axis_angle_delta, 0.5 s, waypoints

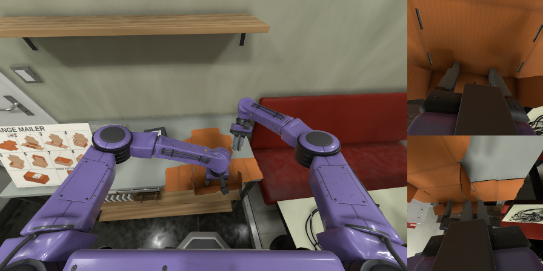R 534 -168 87, -58 16 -80, 1 -98 -21, 14. L 384 -56 18, 0 0 -100, 6 -100 0, 70. Base. Camera 128 0 661, 65 0 -76, 0 -100 0

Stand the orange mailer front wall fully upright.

right position: 0.0 0.0 0.0; rotation: 0.45 -0.44 0.78 0.2
left position: -1.2 0.0 0.0; rotation: -0.01 0.08 -1.00 2.6
base: 0.1 0.0 0.0
